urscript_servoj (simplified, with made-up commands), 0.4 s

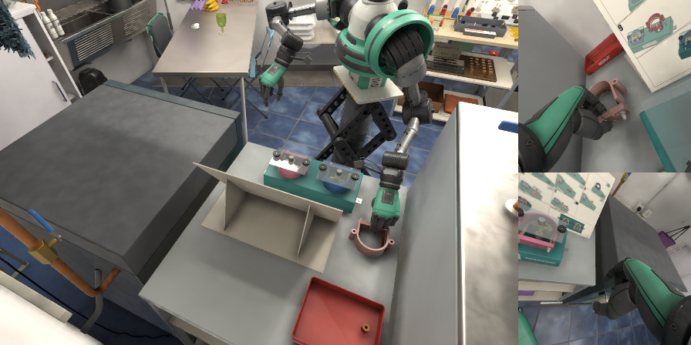R joints 77 28 -85 120 46 -78 64, 386 61 191, 0 -1 -100, 87 50 0, 29, tips 15 16 125, 15 77 126, 6 44 74, -10 40 66, -21 39 59. L joints -33 -3 54 124 11 -55 20, 166 580 23, 7 13 -99, -47 -87 -15, 2, tips 14 -34 124, 16 -58 126, 7 -43 71, -10 -40 63, -21 -39 56. Torso joints 365. Base. Camera 598 1019 834, -10 -67 -73, -98 18 -2
right: servoj([1.3498, 0.4820, -1.4843, 2.0976, 0.7948, -1.3580, 1.1100])
right: rq_move(178)
right: set_thumb([0.015, 0.016, 0.125])
right: set_index([0.015, 0.077, 0.126])
right: set_middle([0.006, 0.044, 0.074])
right: set_ring([-0.010, 0.040, 0.066])
right: set_little([-0.021, 0.039, 0.059])
left: servoj([-0.5762, -0.0491, 0.9374, 2.1587, 0.1986, -0.9660, 0.3550])
left: rq_move(251)
left: set_thumb([0.014, -0.034, 0.124])
left: set_index([0.016, -0.058, 0.126])
left: set_middle([0.007, -0.043, 0.071])
left: set_ring([-0.010, -0.040, 0.063])
left: set_little([-0.021, -0.039, 0.056])
set_torso([0.365])
set_base([0.000, 0.000, 0.0000])

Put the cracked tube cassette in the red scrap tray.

right: rq_move(177)
right: set_index([0.015, 0.077, 0.125])
right: set_ring([-0.010, 0.040, 0.065])
left: servoj([-0.7187, 0.0609, 0.9270, 2.2822, 0.2464, -1.0626, 0.5219])
left: rq_move(255)
left: set_thumb([0.016, -0.047, 0.120])
left: set_index([0.018, -0.044, 0.121])
left: set_middle([0.007, -0.044, 0.066])
left: set_ring([-0.010, -0.040, 0.059])
left: set_little([-0.021, -0.040, 0.053])
set_base([0.000, 0.000, -0.0003])
